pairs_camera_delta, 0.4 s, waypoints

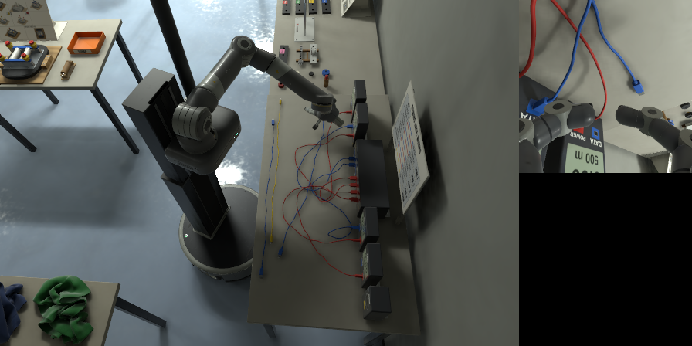R 351 -273 1780, 31 11 95, -74 -59 31, 21, tips 0 -23 158, 30 123 159, 0 21 160, -30 124 157. Base. Camera 1507, -8 -51 -86

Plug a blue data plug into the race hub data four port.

position x=-21 y=-31 z=+39 rotation rx=-2.3 ry=-15.0 rz=-22.7 grip=+1 thumb thumb_x=+0 thumb_y=-1 thumb_z=+0 index index_x=+0 index_y=+3 index_z=-3 middle middle_x=+0 middle_y=+0 middle_z=+0 ring ring_x=+0 ring_y=+0 ring_z=+0
